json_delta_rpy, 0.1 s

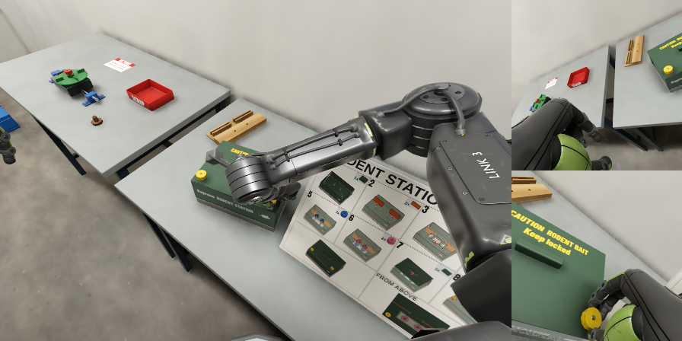R 425 -122 116, 1 0 -100, 65 -76 1, 13, tips 8 32 123, 24 63 125, 5 57 123, -10 40 58, -21 40 53. L 432 331 334, 0 1 -100, -94 34 0, 11, tips 15 -29 124, 15 -65 126, 6 -44 74, -10 -40 66, -21 -39 59. Base. Camera 97 -15 623, 64 -13 -76, -20 -98 0

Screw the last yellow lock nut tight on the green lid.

{"right": {"position": {"x": -0.6, "y": 0.3, "z": 0.4}, "rotation": {"roll": 0.2, "pitch": 0.1, "yaw": -9.0}, "grip": 0.01, "thumb": {"thumb_x": -1.8, "thumb_y": -6.8, "thumb_z": 2.4}, "index": {"index_x": 1.0, "index_y": 3.2, "index_z": 1.0}, "middle": {"middle_x": 0.5, "middle_y": 4.2, "middle_z": 1.3}, "ring": {"ring_x": 0.1, "ring_y": 0.2, "ring_z": -1.4}}, "left": {"position": {"x": -0.3, "y": 0.5, "z": -0.1}}}
